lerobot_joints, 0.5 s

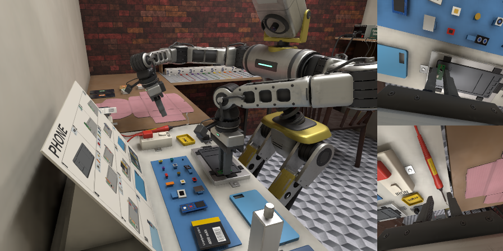R joints 92 30 -92 75 -72 103 -127, 465 -157 87, -34 4 -94, -11 -99 0, 33. L joints 101 52 -110 112 91 -79 -127, 407 221 31, 0 4 -100, -11 -99 -4, 17. Torso joints 317. Base. Camera 744 719 409, -38 -84 -39, -91 41 0
{"right_j1.pos": 92.4, "right_j2.pos": 30.0, "right_j3.pos": -91.6, "right_j4.pos": 74.9, "right_j5.pos": -72.0, "right_j6.pos": 102.6, "right_j7.pos": -127.1, "right_grip.pos": 30, "left_j1.pos": 101.1, "left_j2.pos": 51.7, "left_j3.pos": -109.8, "left_j4.pos": 112.5, "left_j5.pos": 91.1, "left_j6.pos": -79.1, "left_j7.pos": -126.6, "left_grip.pos": 15, "t1.pos": 317.1, "forward.pos": 0.0, "left.pos": 0.0, "turn_left.pos": 0.0}

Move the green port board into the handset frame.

{"right_j1.pos": 92.4, "right_j2.pos": 30.0, "right_j3.pos": -91.6, "right_j4.pos": 74.9, "right_j5.pos": -72.0, "right_j6.pos": 102.6, "right_j7.pos": -127.2, "right_grip.pos": 30, "left_j1.pos": 101.1, "left_j2.pos": 51.7, "left_j3.pos": -109.8, "left_j4.pos": 112.5, "left_j5.pos": 91.1, "left_j6.pos": -79.0, "left_j7.pos": -126.5, "left_grip.pos": 20, "t1.pos": 317.1, "forward.pos": -0.1, "left.pos": -0.1, "turn_left.pos": 0.0}
